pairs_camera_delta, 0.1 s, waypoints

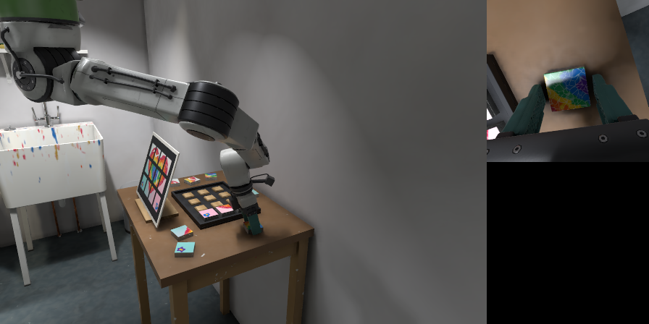R 28 195 998, 24 89 40, 31 32 -90, 64. Base. Camera 525, 1 -95 -32

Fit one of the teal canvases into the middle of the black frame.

position x=+0 y=+0 z=+0 rotation rx=-0.4 ry=+0.7 rz=-0.1 grip=-23 | base forward=+0 left=+0 turn_left=+0.0
